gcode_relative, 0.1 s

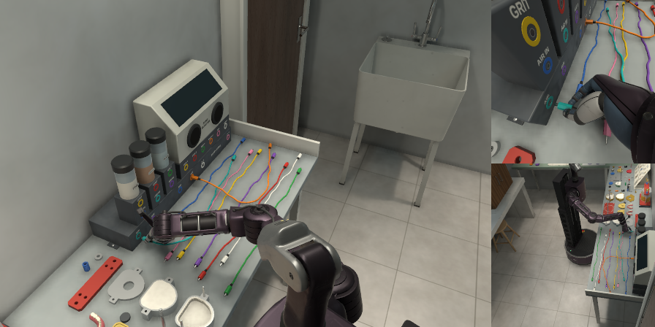R 682 -149 38, 52 40 -75, 21 -92 -34, 2, tips 14 30 104, 13 51 105, 6 38 52, -8 36 47, -18 35 42. Base. Camera -97 304 1012, 51 -60 -62, -76 -65 0

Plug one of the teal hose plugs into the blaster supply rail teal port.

G91 G1 X2.7 Y0.8 Z1.1 A0.0 B0.0 C0.0 S0.0
